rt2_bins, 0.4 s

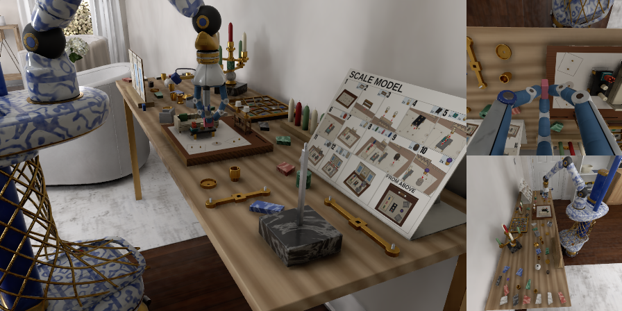R 328 -412 906, 0 0 -100, 76 65 0, 13, tips 0 -13 147, 13 8 147, -13 8 146. Base. Camera -307 -1196 1231, 62 67 -40, 73 -68 0

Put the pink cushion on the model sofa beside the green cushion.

0 162 190 131 127 128 126 255 128 128 128 128 128 128 128 128 128 128 128 128
